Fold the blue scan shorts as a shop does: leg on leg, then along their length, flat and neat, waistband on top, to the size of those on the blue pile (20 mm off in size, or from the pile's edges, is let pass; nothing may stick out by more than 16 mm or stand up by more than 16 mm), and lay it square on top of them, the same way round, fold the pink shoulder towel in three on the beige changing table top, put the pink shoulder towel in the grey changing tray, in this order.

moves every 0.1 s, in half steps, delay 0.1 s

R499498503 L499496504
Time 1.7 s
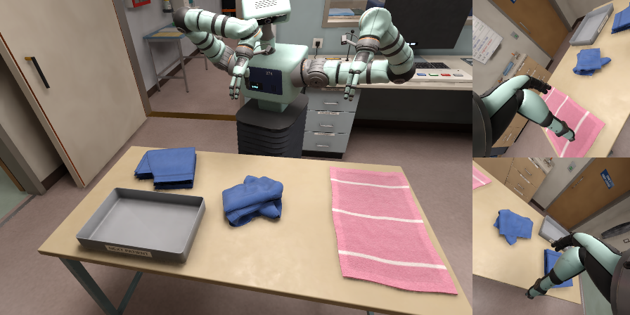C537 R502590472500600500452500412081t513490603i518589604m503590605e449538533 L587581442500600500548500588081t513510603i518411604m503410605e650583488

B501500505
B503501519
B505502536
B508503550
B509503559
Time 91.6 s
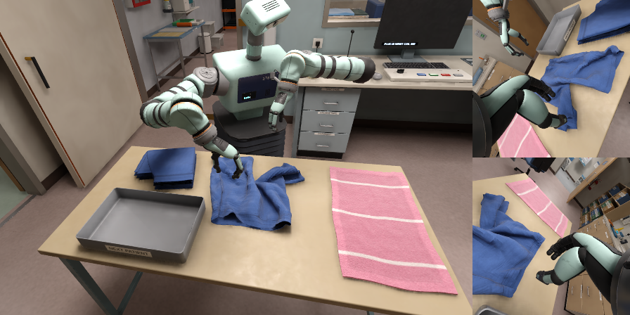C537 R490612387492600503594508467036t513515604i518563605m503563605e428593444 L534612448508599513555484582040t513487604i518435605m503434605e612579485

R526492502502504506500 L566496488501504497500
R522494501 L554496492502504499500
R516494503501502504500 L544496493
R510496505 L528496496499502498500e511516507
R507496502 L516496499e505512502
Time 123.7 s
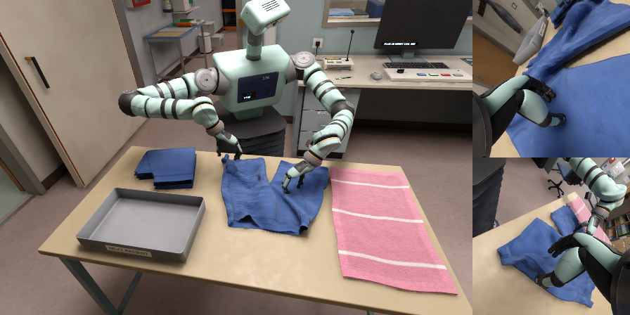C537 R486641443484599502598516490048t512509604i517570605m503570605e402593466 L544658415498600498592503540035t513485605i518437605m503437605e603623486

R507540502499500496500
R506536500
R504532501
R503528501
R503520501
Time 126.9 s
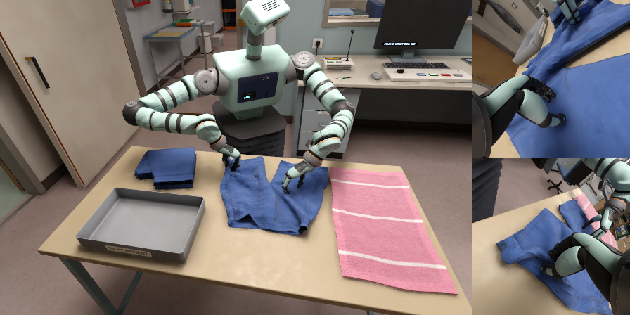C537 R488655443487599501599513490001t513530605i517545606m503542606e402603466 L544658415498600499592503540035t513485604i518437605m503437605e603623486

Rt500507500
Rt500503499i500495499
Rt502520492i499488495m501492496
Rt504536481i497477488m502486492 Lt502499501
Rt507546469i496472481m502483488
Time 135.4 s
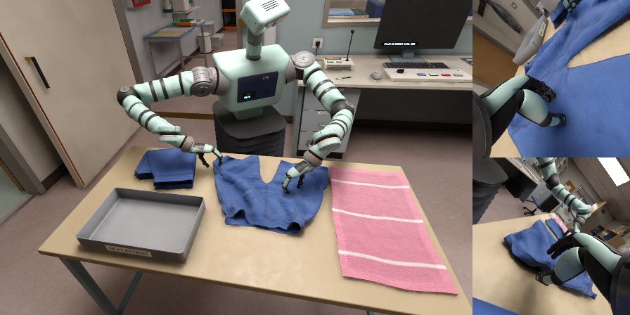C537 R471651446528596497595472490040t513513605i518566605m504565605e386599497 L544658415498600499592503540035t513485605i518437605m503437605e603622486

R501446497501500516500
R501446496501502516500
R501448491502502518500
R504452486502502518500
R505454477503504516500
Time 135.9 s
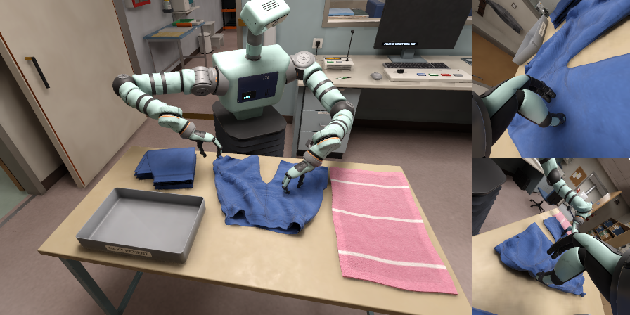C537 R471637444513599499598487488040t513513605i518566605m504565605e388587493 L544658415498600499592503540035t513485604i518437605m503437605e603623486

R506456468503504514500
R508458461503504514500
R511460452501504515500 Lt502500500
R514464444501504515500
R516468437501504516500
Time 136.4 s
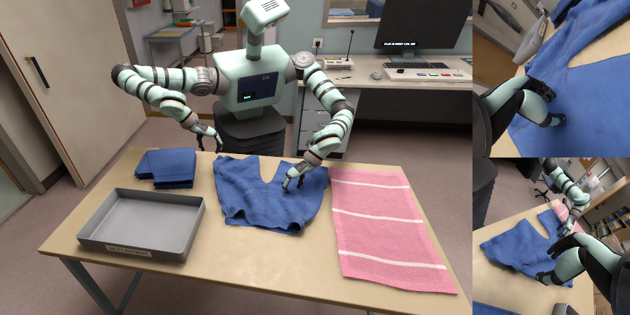C537 R472626434498600501599502485040t513513605i518566605m504565605e396572483 L544658415498600499592503540035t513485604i518437605m503437605e603623486

R517472433501504516500
R518476430501504515500e573452454
R517482433500502513500e566474454
R514488444501502508500e554488460
R512492456500502506500e541498467
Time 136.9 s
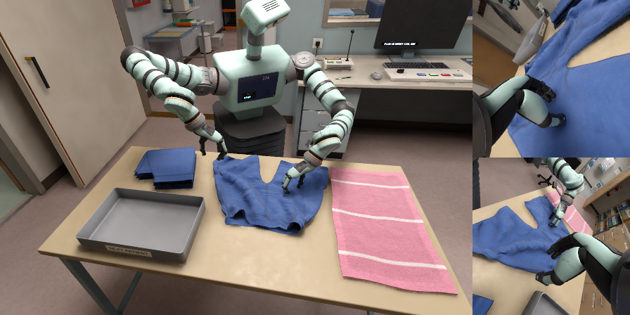C537 R476619416484599504597516482040t513513605i518566605m504565605e415557471 L544658415498600499592503540035t513485604i518437605m503437605e603623486

R506496468499502504500e529504475 Lt501499501
R504498482499502504500e516506486
Re509504490
hold
R500498500
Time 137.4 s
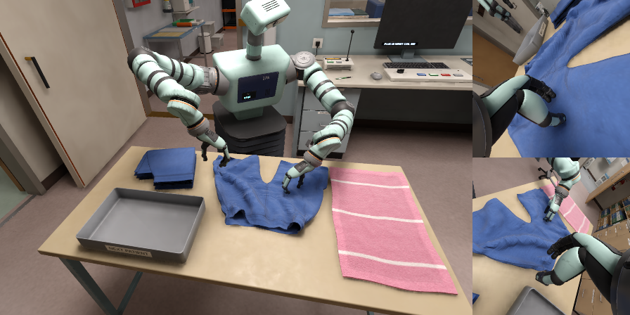C537 R478618408480598505596521481040t513513605i518566605m504565605e421557466 L544658415498600499592503540035t513485604i518437605m503437605e603622486

hold
hold
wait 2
R499496503
R487494500499504503500
R472490497499512504500
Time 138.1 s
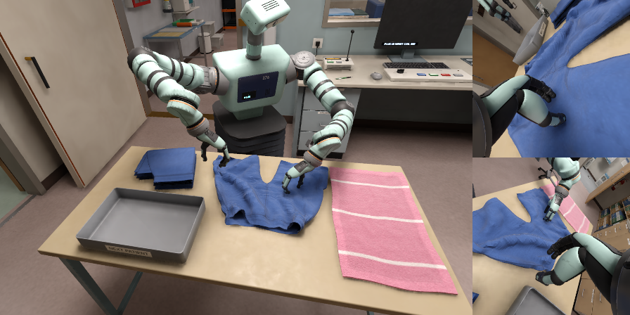C537 R477618408480598504596521481040t513513605i518566605m504565605e421557466 L544658415498600499592503540035t513485605i518437605m503437605e603622486

R454486497498520507500
R437486496499528509500
R423486499499534509500e470496529
R411488501499540509500e464500536
R406494505501548508500e456512537
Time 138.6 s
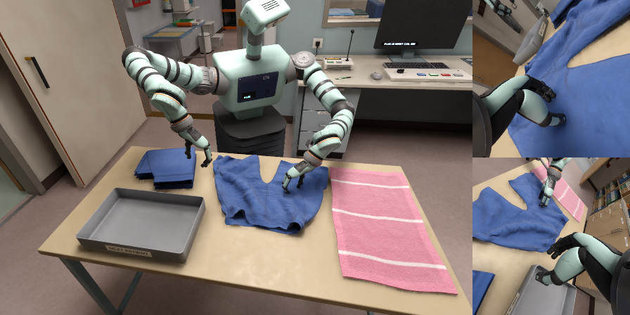C537 R462616407475597508588526460040t513513605i518566605m504565605e414557472 L544658415498600499592503540035t513485605i518437605m503437605e603622486

R406504509504552505500e453522535 Lt502500500
R412518514505554502500e452532533
R423534516507556502500e455548524
R444548515508554499500e461558516
R470562512509550497500e467568503
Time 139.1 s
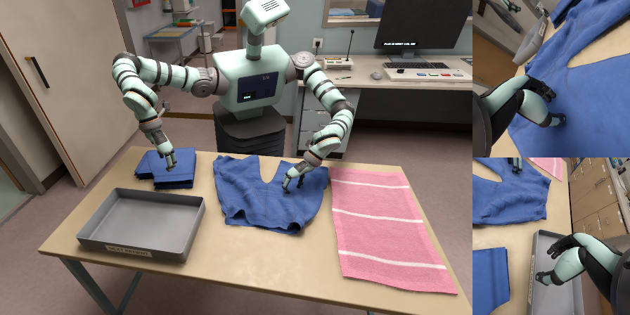C537 R438620410480595523558530425040t513513605i518566605m504565605e400566481 L544658415498600498592503540035t513485604i518437605m503437605e603623486

R501570508509546495500e480570490
R534574501509540495500e493576473
R562572495508534497500e506582456
R592562489502526499500e522582442 Lt502499501e499506503
R614548486497520499500e538570432
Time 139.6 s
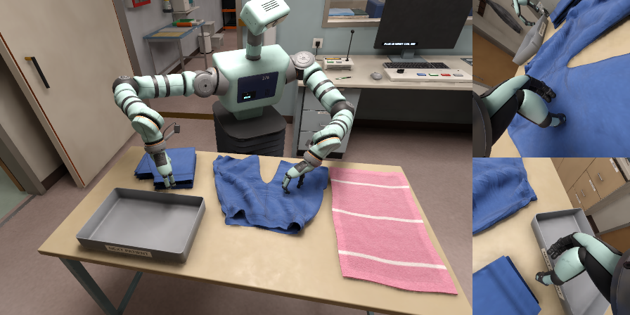C537 R442639411497593536524536410040t513513605i518566605m504565605e395586477 L544658415498600498592503540036t513485604i518437605m503437605e603623486

R628532485492516501500e554552424
R637526491488510502500m500506501e561540426
R637518493485506501500m500510503e572528426
R630492495481504500500m500502501e576506431 L503512501
R620480503477502502500e573494441
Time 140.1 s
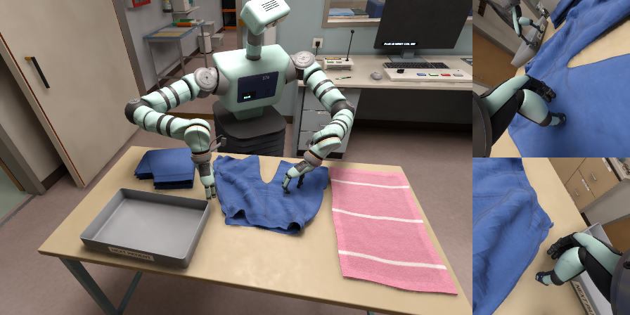C537 R476648407500596528512528405040t513513605i518566605m503566605e410599457 L544658415498600499592503540035t513484605i518437605m503437605e603622486

R608474507475500500500e570486450 L501510504
R593472506474500498500e565480461 Lt501500500
R575474508478498497500e557482470 L501508504
R558476509482498498500e543484477
R543482508487498498500e535486484 L501510502t501500500
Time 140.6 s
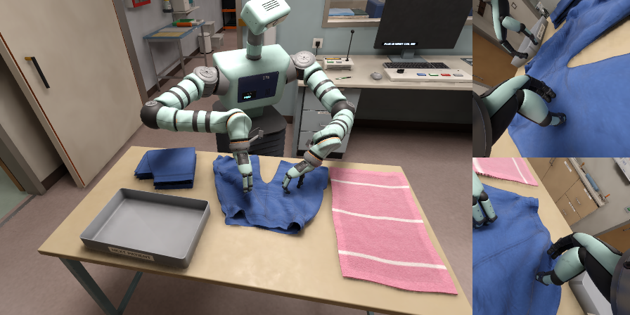C537 R504642407499600506511506401040t513513605i518566605m503566606e428595444 L544658415498600499592503540035t513484605i518437605m503437605e603622486

R527486505491498499500e522492490
R511492502496500499500e511498496
hold
Lt501500500
hold
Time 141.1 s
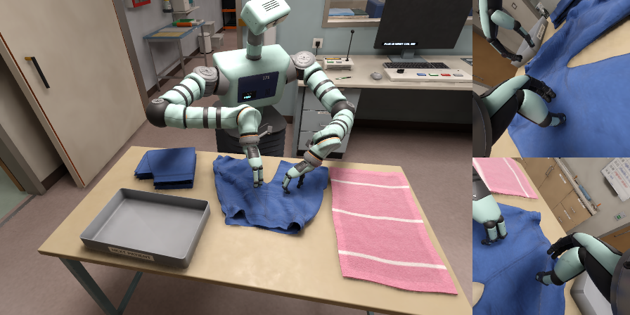C537 R511640408500600498512498401040t513513605i518566605m503566606e433592442 L544658415497600498592503540035t513485604i518437605m503437605e603622486

L503512503
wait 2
R501500502t500496500i500504500m500504499 L501512502
R503504501t500490500i500510500m500510499 Lt501501501
R502508499t500485500i500515500m500515500
R502514499t500482500i500517500m500517500 Lt501500501
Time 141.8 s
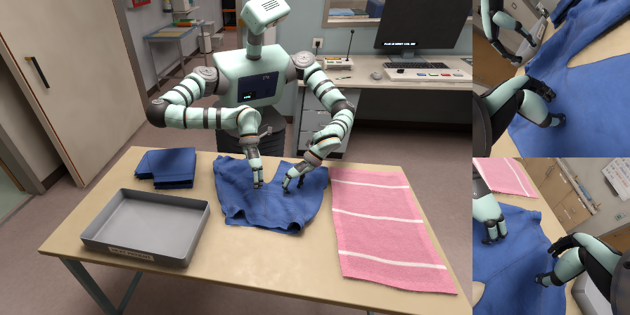C537 R511641408500600498512498401052t513508605i518572605m503572605e433593442 L544658415498600498592503540035t513484604i518437605m503437605e603622486

R503520501t500484499i500514499m500515500
R503524501
R502528499 L503510501
R502530499
R503530501
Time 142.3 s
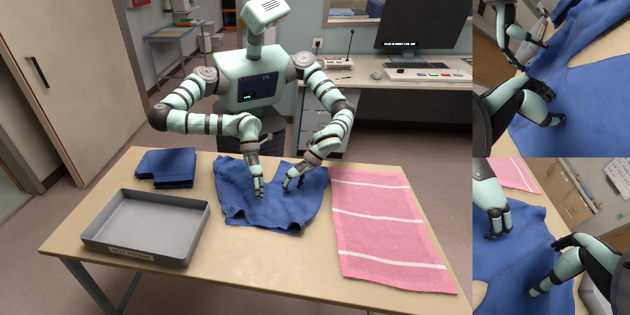C537 R511648408500600498512498401081t513490603i518589604m503589605e434596442 L544658415498600499592503540035t513484604i518437605m503437605e603622486

R503530501
R503528501
R503526501
R502520499
R502516499
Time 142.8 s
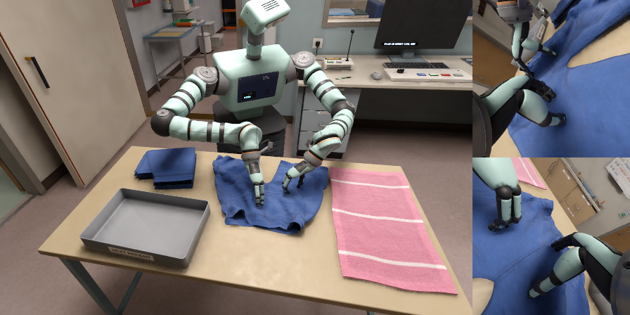C537 R512656408500600498512498401081t513489603i518589604m503589605e435602442 L544658415498600499592503540035t513484605i518437605m503437605e603622486

R501510502
R501504502
hold
hold
R500498500
hold
Lt500501500
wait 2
R498498501
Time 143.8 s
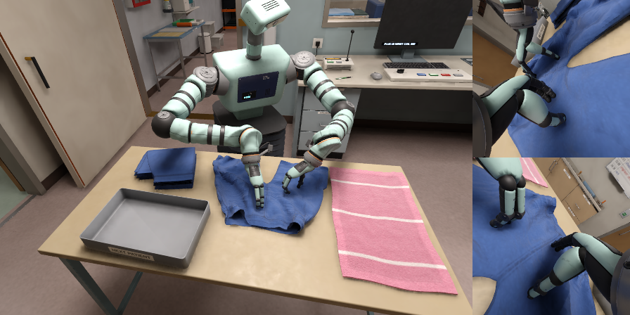C537 R512658408500600498512498401081t513489603i518589604m503589605e435603442 L544658415498600499592503540035t513485604i518437605m503437605e603622486

R496498501
R491498503
R485498505 Lt500500501
R481498507
R475500509
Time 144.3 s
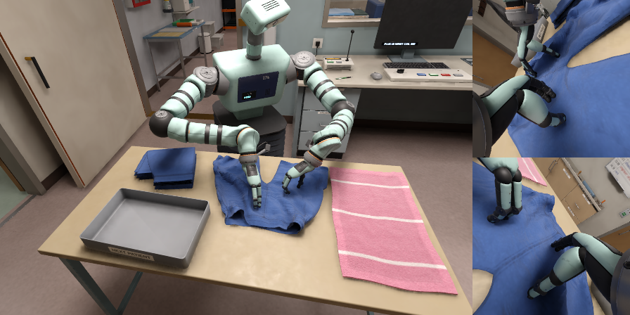C537 R509658408500600498512498401081t513489603i518589604m503589605e433603443 L544658415497600499592503540035t513484604i518437605m503437605e603622486

R471500508
R468498507500500500500 L501512502
R469498509
R469500509
R469498509
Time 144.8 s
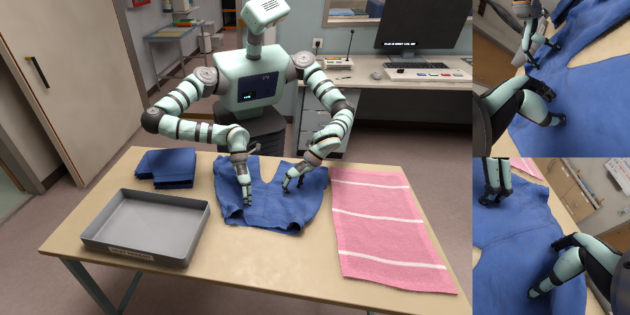C537 R501658410500600498512498401081t513489603i518589604m503589605e426601446 L544658415498600499592503540035t513485605i518437605m503437605e603622486

R469498509
R468498507
R468498507
R469500509
R469500509
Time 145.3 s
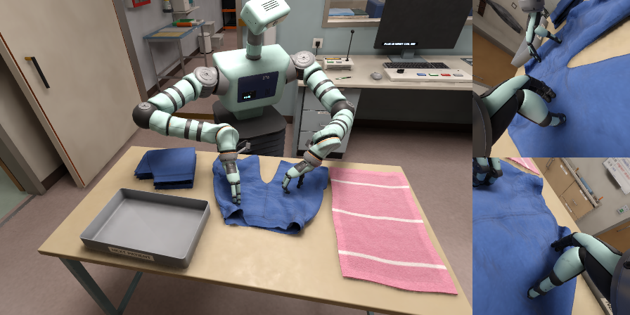C537 R492658412500600498512498401081t513489603i518589604m503589605e418599451 L544658415498600499592503540035t513485605i518437605m503437605e603622486

R467498509 L503510503
R467498509
R469498509
R469500509
R469498509 Lt500500499
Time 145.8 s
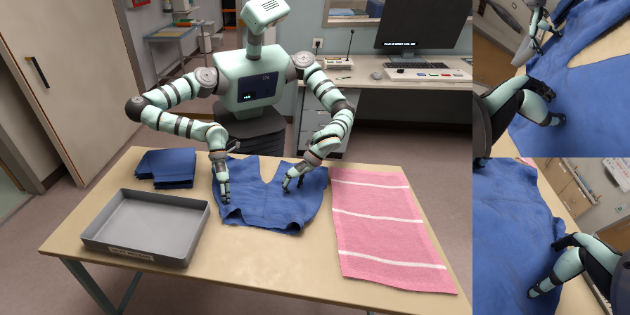C537 R483658415500600498512498401081t513489603i518589604m503590605e410595457 L544658415498600499592503540035t512484605i518437605m503437605e603622486

R468498507
R471500508
R473498507t499501500 L503510501
R479498505 Lt501500501
R485498505 L503512501
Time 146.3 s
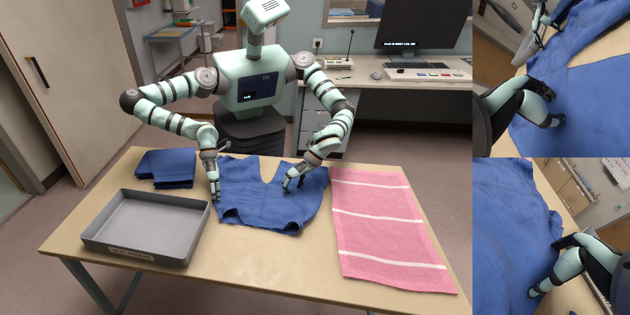C537 R474658417500600498512498401081t513490603i518589604m504590605e404591463 L544658415497600498592503540035t512485604i518437605m503437605e603622486

R489500504
R494500502
R498498501
Lt501500501
Rt499499499
hold
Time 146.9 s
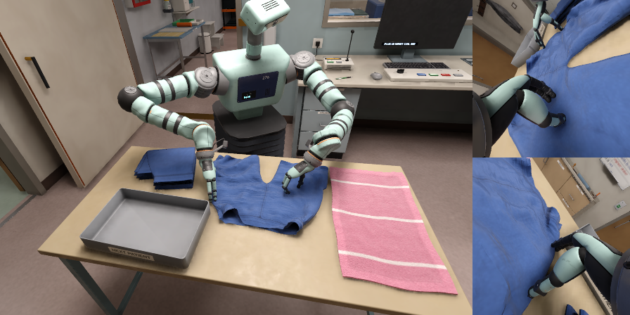C537 R472658417500600498512498401081t513490603i518589604m503590605e403589465 L544658415498600499592503540035t513485604i518437605m503437605e603622486

L503510501
Rt501500501
Rt501500501
hold
hold
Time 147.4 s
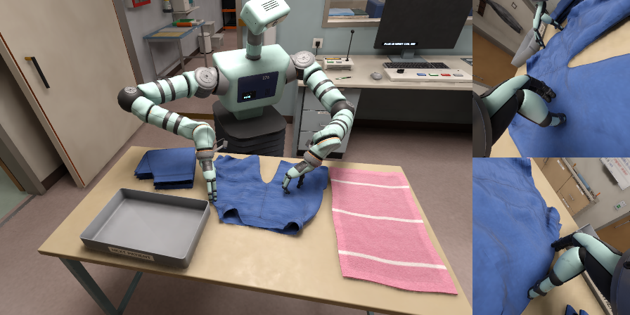C537 R472659417500600498512498401081t513489603i518589604m503590605e403589465 L544658415498600499592503540035t513485605i518437605m503437605e603622486

R501494502
R501490502 Lt500499500
R499482503
R497472503
R497462503
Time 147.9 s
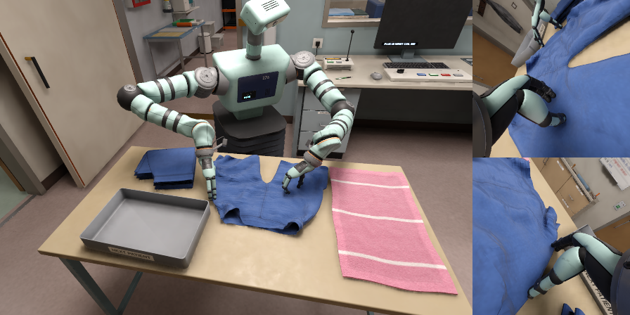C537 R472656418500600498512498401081t513490603i518589604m503590605e402588466 L544658415498600499592503540035t513485604i518437605m503437605e603622486

R499454503500498500500
R499446504503494501500
R501442504505488502500
R503440501508482504500
R504440501510480503500
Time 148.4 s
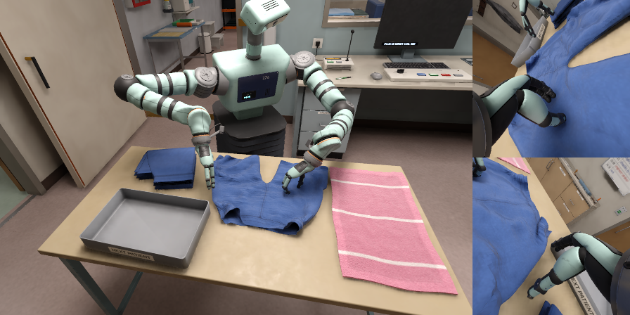C537 R471642418499600501519501402081t513490603i518589604m503590605e401580470 L544658415498600499592503540035t513485604i518437605m503437605e603622486

R506442500512478504500
R506442500512476504500 Lt499499501
R507440502512476504500
R507442502510476505500
R510446499510478503500 L503512503
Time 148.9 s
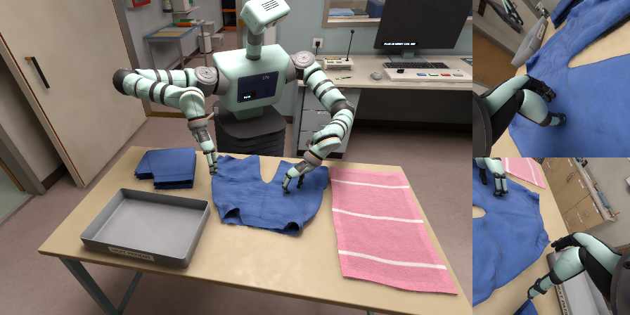C537 R472626419494599510540512409081t513490603i518589604m503590605e401575472 L544658415498600499592503540035t513484605i518437605m503437605e603622486

R510450499510480503500
R511458500508482504500 L503512501
R508466499507488502500 Lt500500499
R506476500505492502500
R506486500503494501500
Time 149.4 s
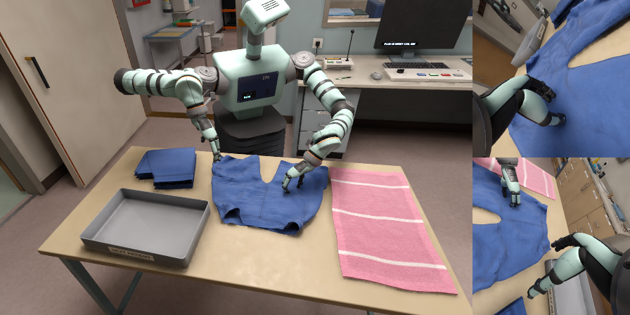C537 R474615419489598517553520418081t513490603i518589604m503590605e403574469 L544658415498600499592503540035t513484605i518437605m503437605e603622486

hold
R501496502
Lt500499501
hold
R502498499t500502501i500498501m500498500
R506502498t500507501i500492501m500492500
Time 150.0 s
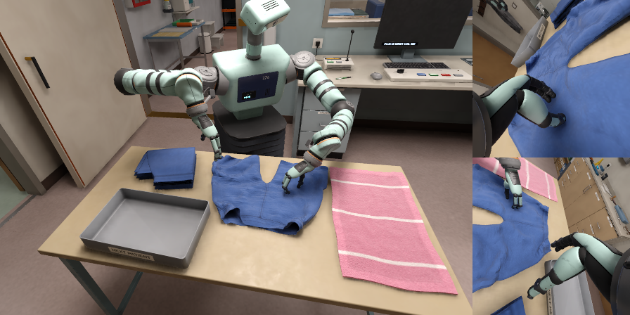C537 R475614419489598517555520419081t513490603i518589604m503590605e403574468 L544658415498600499592503540035t513485604i518437605m503437605e603622486

R509506497498504501500t500511501i500488501m500488500e507500491
R516510492497506499500t500512500i500489500m500488500e511498488
R523516488495508498500t500510501i500496500m500498500e512508481
R530526483493512498500t500501500m500499500
R536534481493516498500t500504500i500498500m500499500
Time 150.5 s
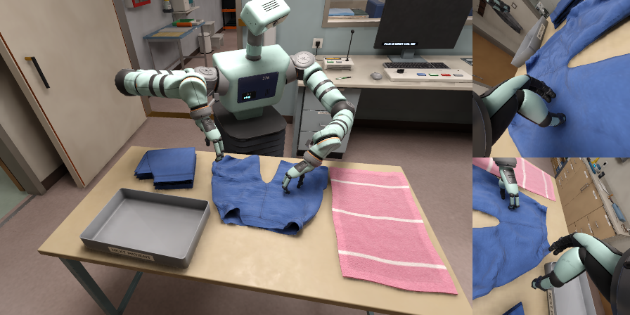C537 R478617417490598515552518416061t513503605i518576606m503577605e405574466 L544658415498600499592503540035t513484604i518437605m503437605e603622486

R541538479492518496500t501520498i499487499m500492499
R545542476490520495500t499500500i500500499m500498500
R544546474488520496500t499496500i500502500m500498500
R544546474488520496500
R543548477490520495500
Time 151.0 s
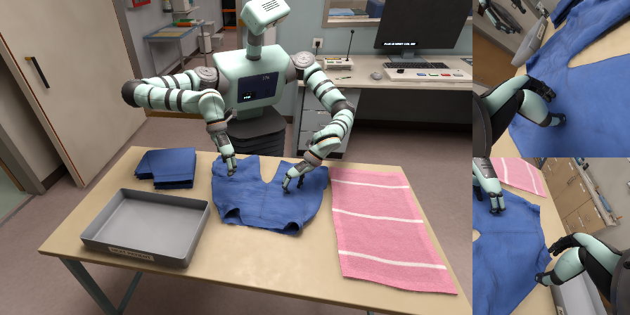C537 R489628410495600509537510407053t513509605i518573605m503574605e413581456 L544658415498600499592503540035t513485604i518437605m503437605e603622486

R541548477490520497500
R538548476490520497500
R540548474490520497500
R538550470493516498500
R537552466496514499500
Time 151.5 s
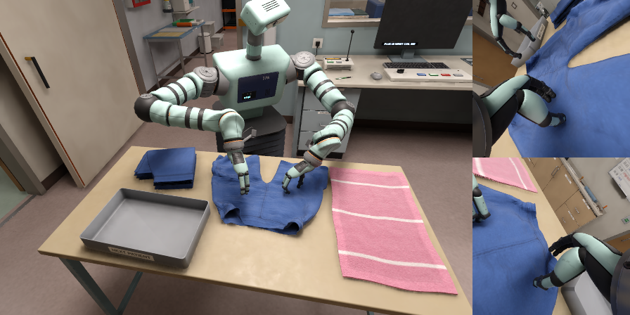C537 R500642403500600501518501402057t512504605i518575606m503574605e424591446 L544658415498600499592503540035t513484604i518437605m503437605e603622486

R529550469496514499500
R518544473496512499500
R502536482
R490528491498502501500 L501510502
R485518494
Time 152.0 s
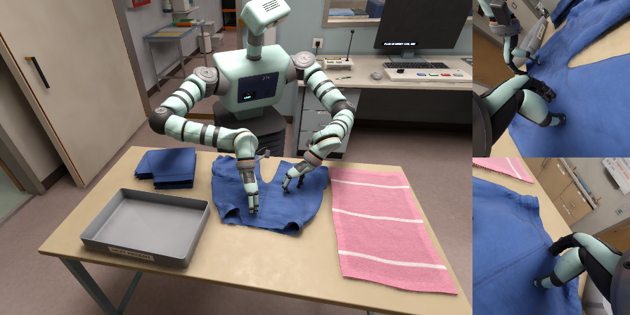C537 R506655395500600498507498400057t512504605i518575606m503574605e434600442 L544658415498600499592503540035t513484605i518437605m503437605e603622486

R489510498
hold
hold
hold
R498500501
R496500499
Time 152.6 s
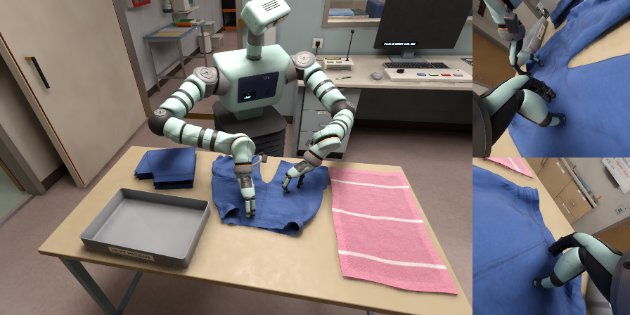C537 R504658394500600497507497400057t513504605i518575606m503574605e433601443 L544658415497600499592503540035t512484605i518437605m503437605e603622486

R491500499 Lt501500500
R485500499m500501501
R480500496
R475500496
R473502497500500500500t499504500i500498500m500498500
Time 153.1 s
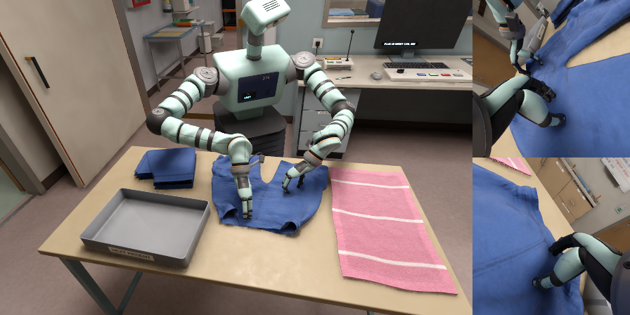C537 R501658394500600497507497400058t514504605i518575606m504574606e430601444 L544658415497600498592503540035t513484604i518437605m503437605e603622486

R472502497t499510500i500494500m500496499
R470502498t499517499i500490500m500494499
R467502497500500500500t499513499m500495499
R467502497m500495500
R468502499i500496499m500494500
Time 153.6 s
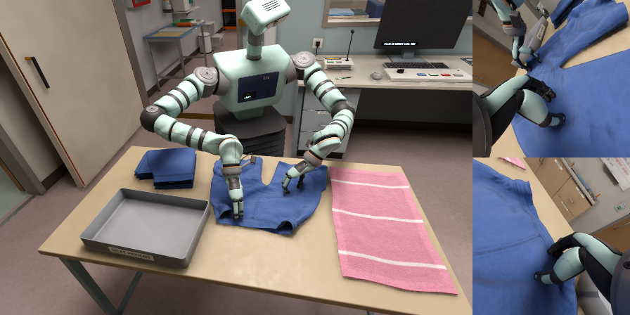C537 R494658393500600498507498400041t516514604i518566606m504569605e424600446 L544658415497600498592503540034t513484604i518437605m503437605e603622486

R470500500t497502500
R468500500t497500500m500496500
R468500500e484488510 Lt501501501
R469500502m499498500
R472500504t498499500
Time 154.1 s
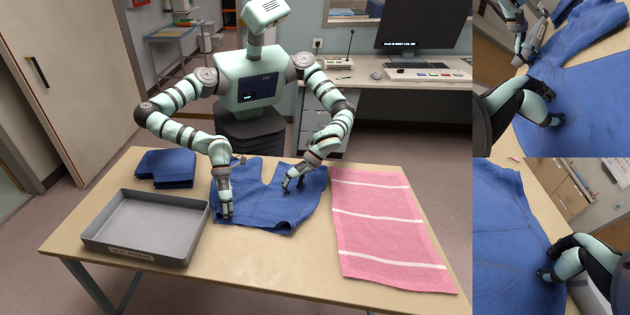C537 R486658393500600497507497400031t515518604i518562605m504563605e419597450 L544658415497600498592503540034t513484604i518437605m503437605e603622486

R473500503i500500501
R478502503
R484500503t498498501 Lt501502500
R488500502
R492502501t498499501m500499501
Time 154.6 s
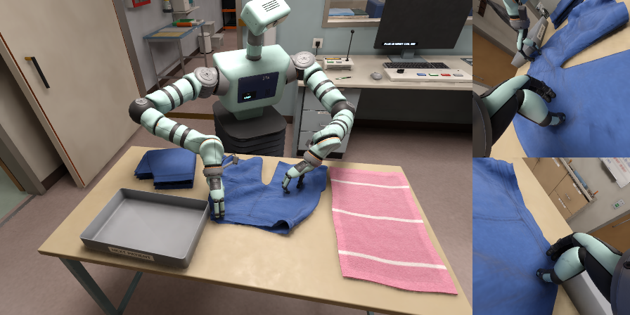C537 R480658393500600497507497400031t515518604i518562605m503561605e414595453 L544658415497600498592503540034t513483604i518437605m503437605e603622485

Rt498500500i500499500 Lt501503501
hold
Rt497500500i500499500m500499500
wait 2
R498496501m500499500 Lt501504501
R498490501t497501500i499499500
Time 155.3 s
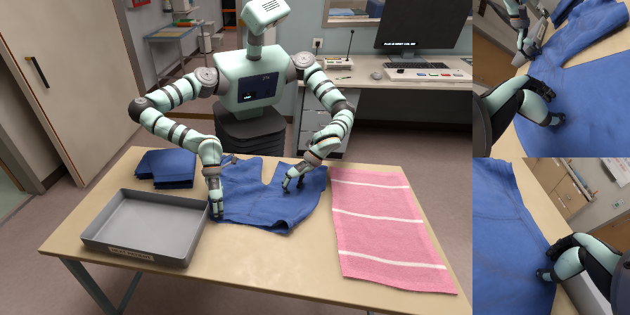C537 R479658393500600497507497400030t515518605i518561605m503560605e414595453 L544658415497600498592503540034t513483604i518437605m503437605e603622485

R501478502
R505464502 Lt501504500
R509454501i500499500m500499500
R510452503t500501500
R510458505500490500500t500495500i500505500m500506500
